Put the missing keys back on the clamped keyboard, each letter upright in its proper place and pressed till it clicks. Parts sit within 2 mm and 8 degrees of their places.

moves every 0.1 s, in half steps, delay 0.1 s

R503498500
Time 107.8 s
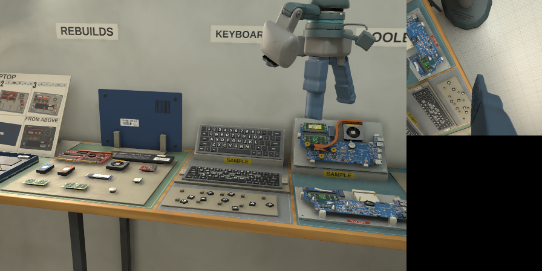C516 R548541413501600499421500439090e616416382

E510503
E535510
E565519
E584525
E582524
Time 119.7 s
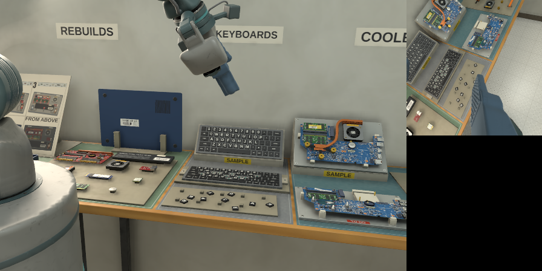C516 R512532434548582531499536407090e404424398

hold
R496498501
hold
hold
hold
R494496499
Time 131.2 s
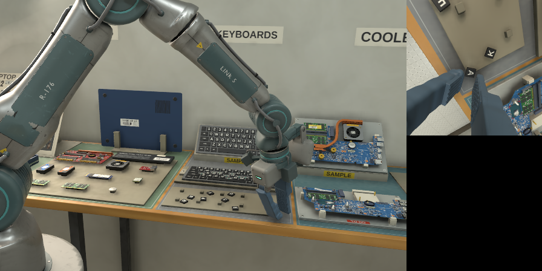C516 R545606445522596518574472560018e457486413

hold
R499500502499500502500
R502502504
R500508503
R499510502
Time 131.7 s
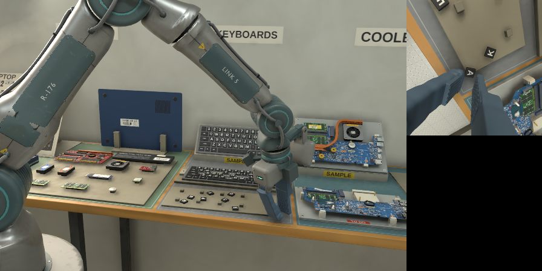C516 R546607446521596517575473561018e459487414

R497508500
R497506500
hold
hold
R498494499
R497488497
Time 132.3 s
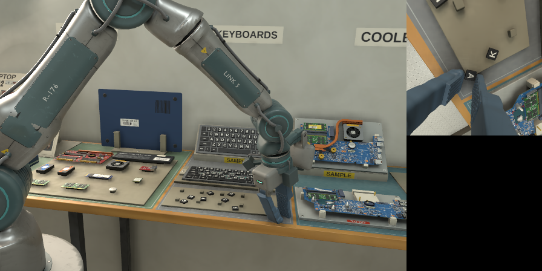C516 R546610446521596517575473561018e459488414

R494482498
R494482498
hold
hold
hold
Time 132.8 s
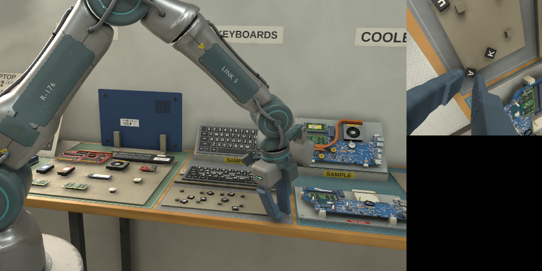C516 R545607445521596517575473561018e458487414

R500500500
R502502501
R500506503
R499508502
R497508500
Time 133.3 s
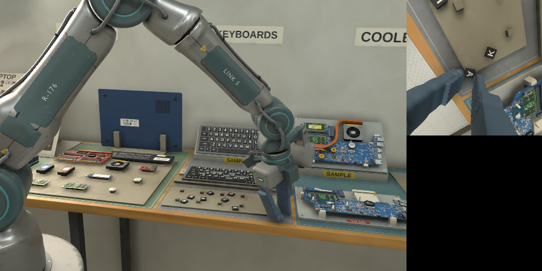C516 R546609446521596517575473561018e459488414

R498504499
hold
hold
R497498500500500497494
hold
R497498500500500500500
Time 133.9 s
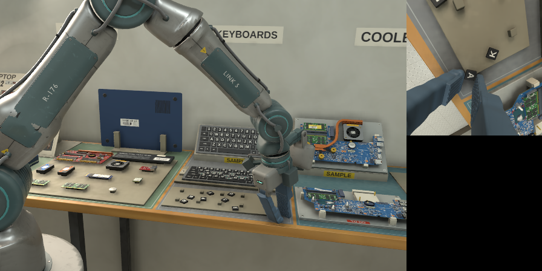C516 R546610446522596517575472561015e459488414

hold
R498496499
R498490499
R497482500
R497474500
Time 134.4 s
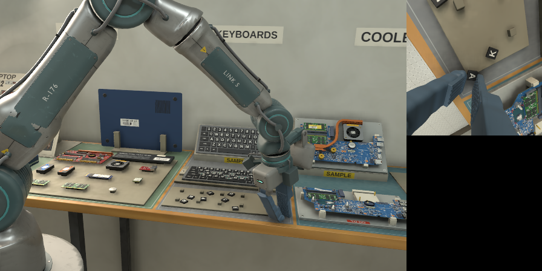C516 R546609446521596517575473561014e459488414

R497476500
R498486499
hold
hold
hold
R495476503500498500500
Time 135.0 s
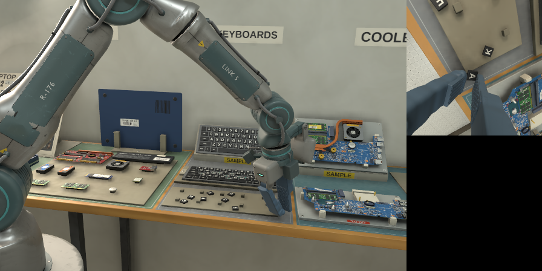C516 R546605446521596517575473561014e457487413

R494456511500492500500
R486444533496472499500
R476446556490450499500
R469450571487438499500
R465456574486434498500
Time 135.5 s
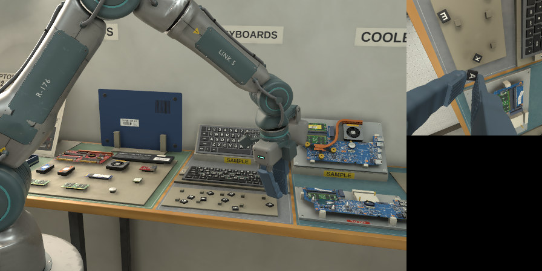C516 R543595452518597518560475576014e453484415

R465464576487432498500
R467468578488430499500
R467472579487430500500
R466472578488430500500
R464476579488430500500
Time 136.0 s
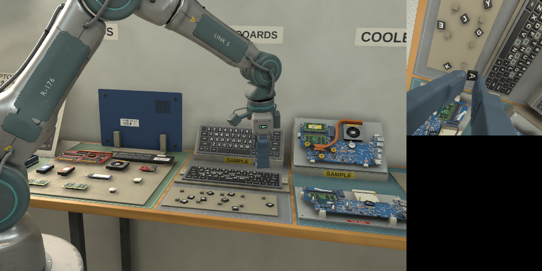C516 R535586473509599514501486599014e451485424

R464480580488430499500
R467480580490430499500
R466482579489432500500
R468484576488434500500
R467486573489436501500
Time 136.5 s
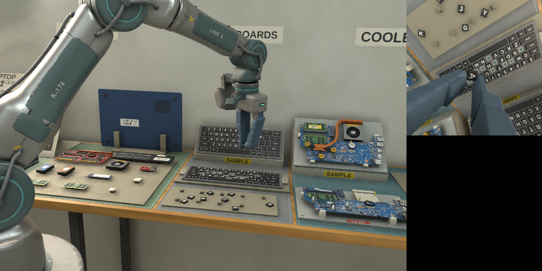C516 R525580497502600505435498576014e451491438

R475488557493450501500
R481490538496468501500
R491494516498484501500
R496498505
hold
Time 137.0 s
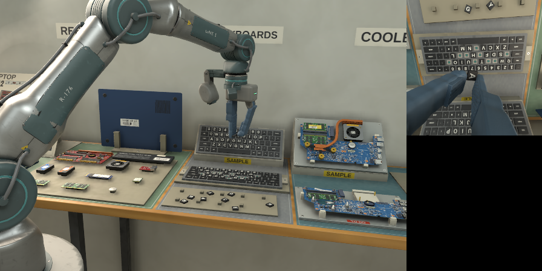C516 R521579509500600500413500549014e452495445

hold
R490502499504514500500
R480508497510530501500
R468514498517550504500
R462520498521566505500
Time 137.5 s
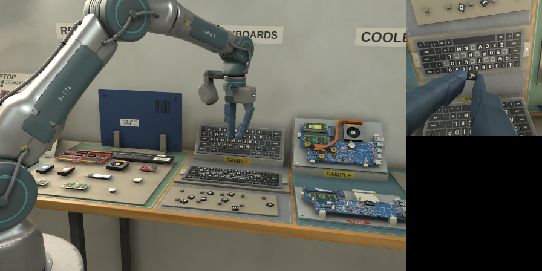C516 R519580509500600503419498559014e450493443

R455526498522574507500
R453530497524578509500
R455538496521578511500
R458544497519576512500
R461550498517570513500
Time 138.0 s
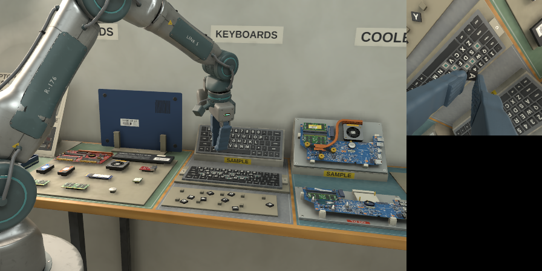C516 R508588508502597522475479595014e442485435

R466552497515560512500
R476548497508540506500
R488538500504520501500
R496522499
hold
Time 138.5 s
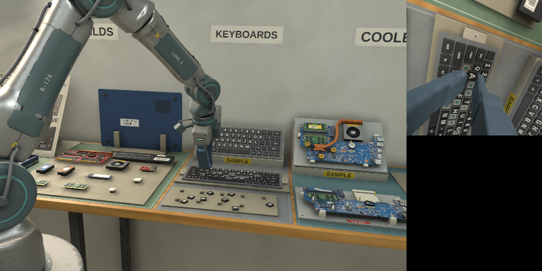C516 R500602508507595531522469592014e440484435

hold
hold
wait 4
R500500498498500500500
R499502496
R500506498
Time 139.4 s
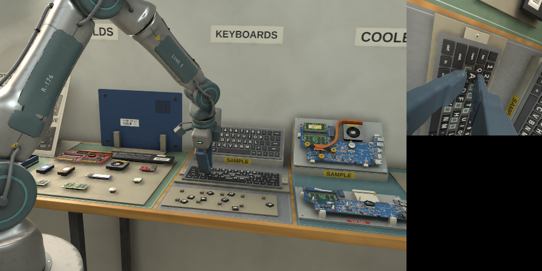C516 R501603508507595530522469593014e440484435

R500508498
R500508498
R498504498
hold
hold
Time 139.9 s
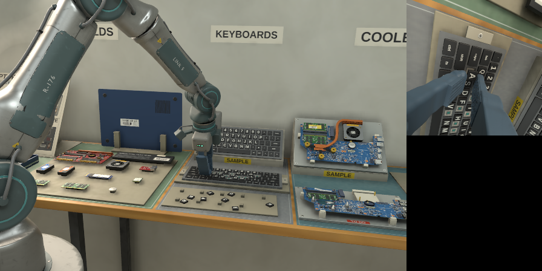C516 R501605507507595530522469593014e441485436

hold
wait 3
R498498500500500502504
hold
R498498498
hold
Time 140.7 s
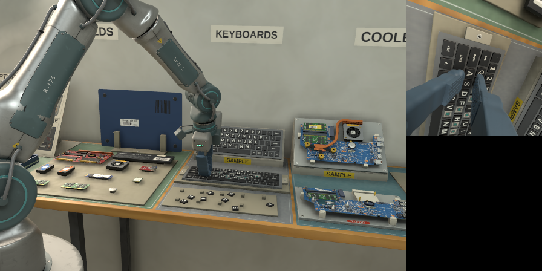C516 R500605508506595530522470593017e442485436

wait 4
R498494498
R497492497498500498500
R498492492486502493500
R497492486475504487500
R497492486472506486500
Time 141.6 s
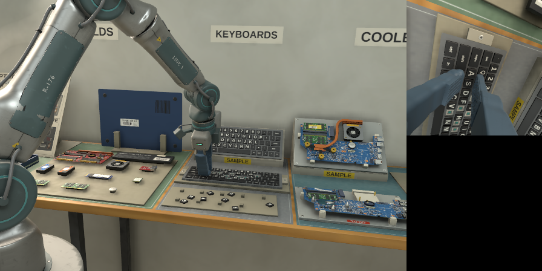C516 R500605507508596526522473594018e440484436

R499494488477504489500
R500500492486502493500
R499506496
R498512499
R500514498
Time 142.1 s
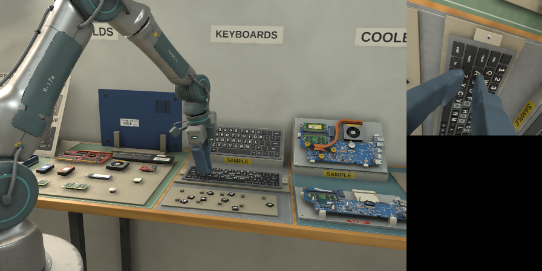C516 R500605504516598509523488597018e438485440

hold
hold
R498500499
R498490499
R498482499
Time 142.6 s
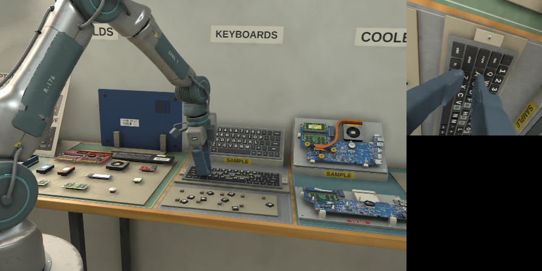C516 R500605504516598509523488597018e438485440

R500478498500500500500
R500484498
hold
hold
hold
R503478495
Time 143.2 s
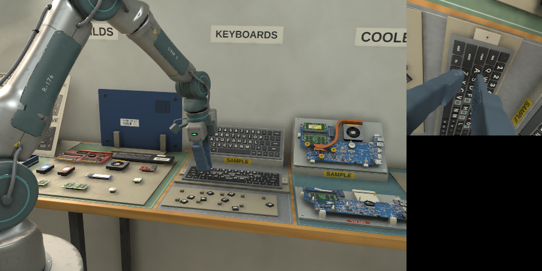C516 R500602504516598509523488597018e437484439

R510456491505498495500
R528446481520492483500
R548450470536488469500
R567462451532482460500
R576476439519476457500
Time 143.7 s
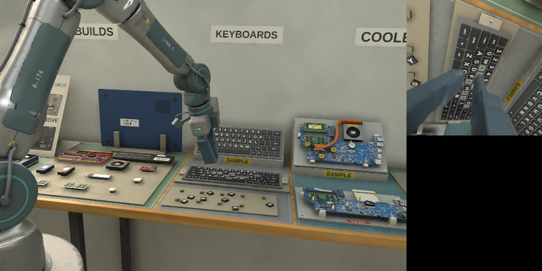C516 R506593501527593523516472595018e433479429

R579490428499472464500
R578498420481472473500
R575506413472472483500
R569512409468474495500
R556518414465478520500
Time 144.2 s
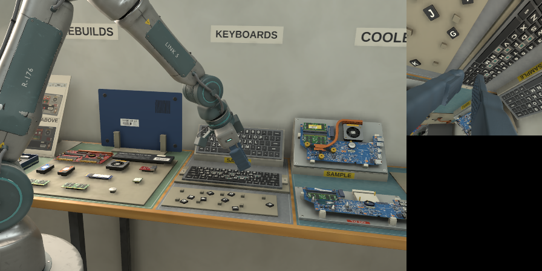C516 R527590481545584531482475595018e435477420

R540526424466482548500
R525536436472486562500
R515544448481490561500
R507548467491494539500
R503542482497496516500
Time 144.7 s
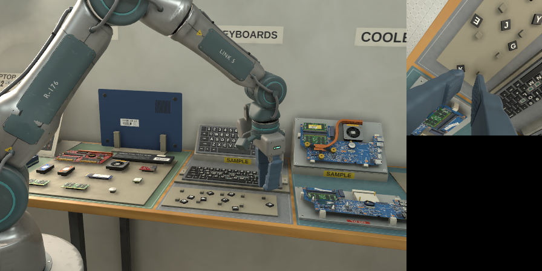C516 R538600461500599513472488595018e461491422

R498522493
hold
hold
hold
R499502502
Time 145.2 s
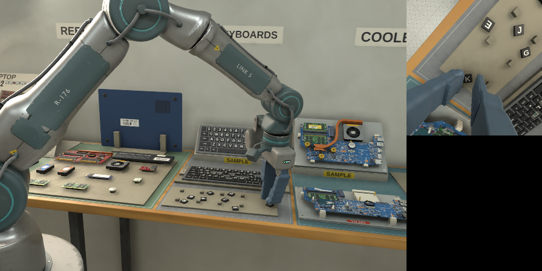C516 R538605460496599512471487595018e463493422

R499504502499500497500
R499506502
R497506501
R498508499
R498506499
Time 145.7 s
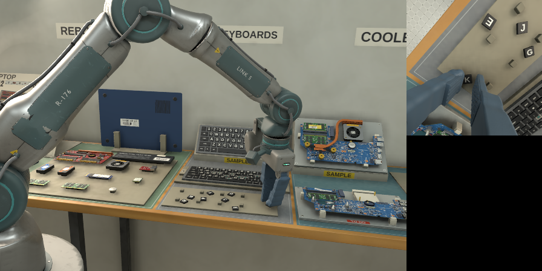C516 R539607461497599511471488595018e464494423

R499502496500504500500
R499498489500512500500
R502496486500524500500
R502496484500534500500
R502498482500534500500
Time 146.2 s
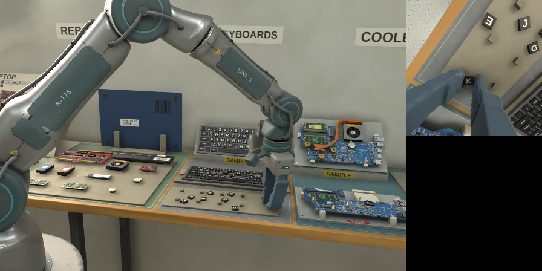C516 R540608458498599512484488598018e464494422

R500498482500528498500
R499498486500520498500
R498496490500512500500
hold
hold
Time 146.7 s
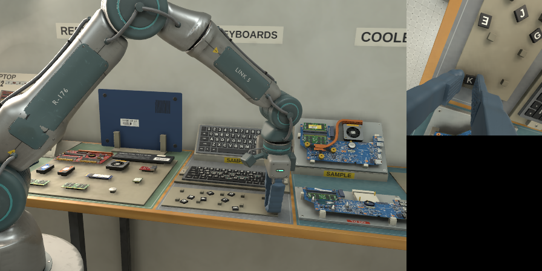C516 R540608455501599512504488599018e463492420

hold
hold
hold
R496498500
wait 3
R496496496500492500500
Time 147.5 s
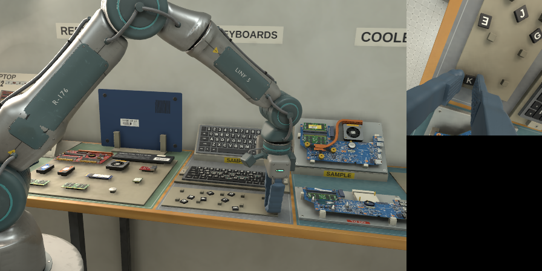C516 R540608455501599512503488599018e463492420

R496494494500484500500
R496494490500472500500
R496496490500464500500
R497498490500462500500
R498498489500464500500
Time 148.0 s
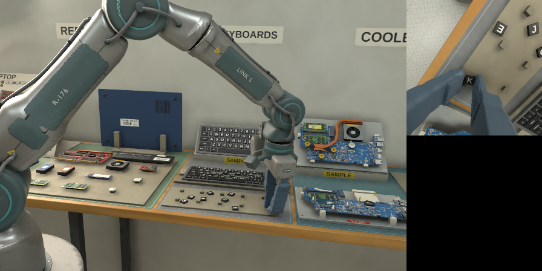C516 R539608453498599512480488597018e464492419

R497498487500470500500
R497498489500476500500
R500498489500478500500
R499498491498480499500
R500498491498480499500
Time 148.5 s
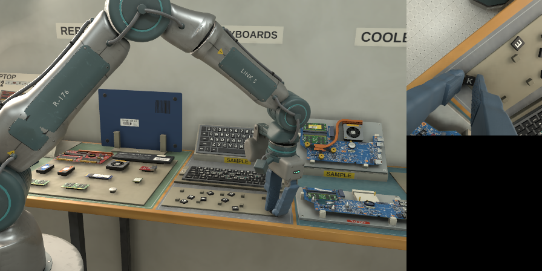C516 R540608450495599511456488589018e465493418

R500498491500482500500
R501498494500486500500
R500496496500492500500
R498488499500500500500
R498482499502514501500
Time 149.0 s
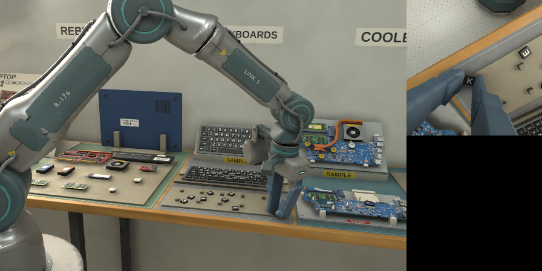C516 R540607449493599510446488583018e466494418

R499486497504544501500
R503494495506574501500
R505498494510588502500
R508498494510594501500
R509498493510596497500
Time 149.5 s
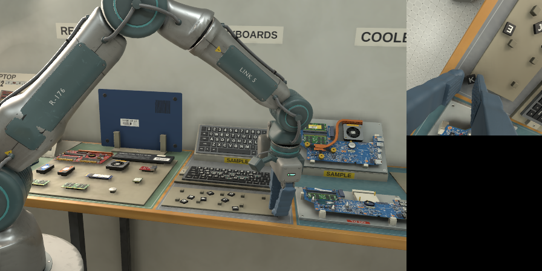C516 R542606447500598518499482598018e464492415

R508500493510594495500
R508498492509592496500
R507498492508586494500
R505498494505566494500
R502496496504544496500
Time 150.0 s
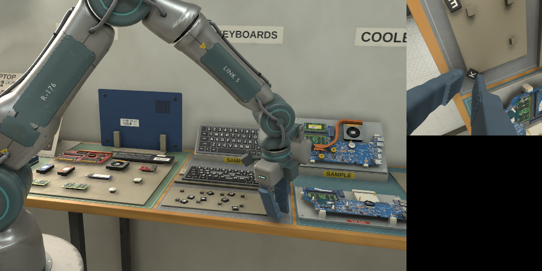C516 R544607445519597517571474565018e458487413

R500496497503522497500
hold
R498498499500502500500
hold
hold
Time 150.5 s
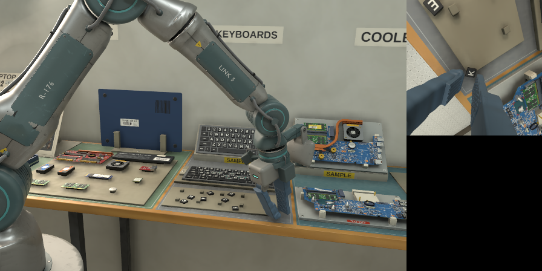C516 R545607445523596515580472553018e457486414

R500500500
R503504502
R503508502500502500500
R500510500
R498510499
R497506498
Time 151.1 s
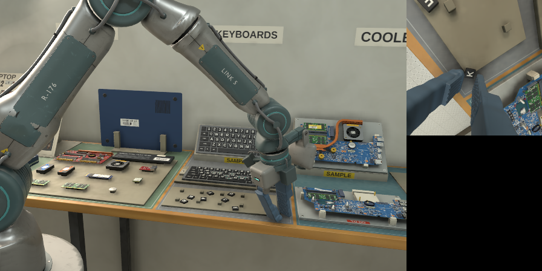C516 R546609445523596515581472552018e458487414

R498502499
hold
hold
R497502501498500499494
hold
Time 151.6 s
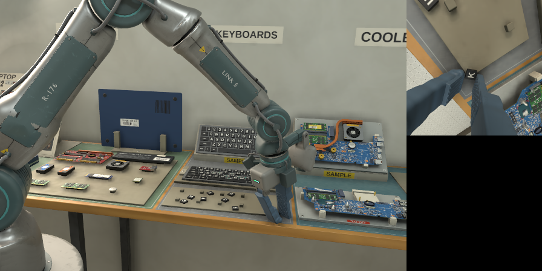C516 R546610445523596515581473552018e459488415

hold
hold
R500498500
R500492500
R498484499
R496472499
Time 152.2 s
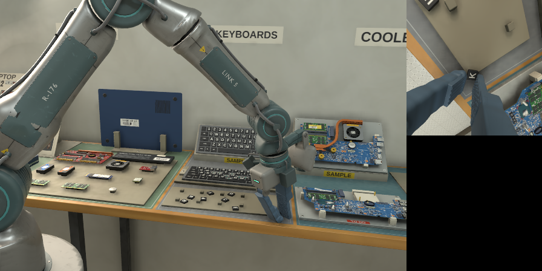C516 R546609445523596514581473553014e459488415

R496474499
hold
hold
hold
R498478503500492500500
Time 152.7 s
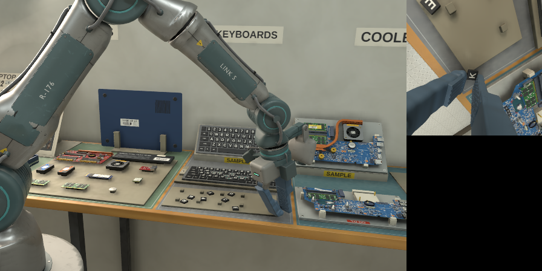C516 R546606445523596514580473553014e457486414

R497458508497482498500
R495450518489460488500
R493454530484440475500
R496460537480428465500
R495468541478424458500
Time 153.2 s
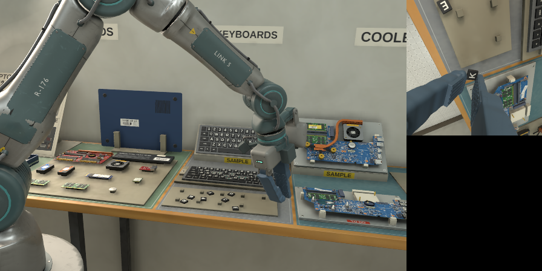C516 R545597449528595515559471575014e451483414

R493476542475422457500
R491480543472422457500
R490486546469422463500
R488488547465422469500
R486490549462422472500
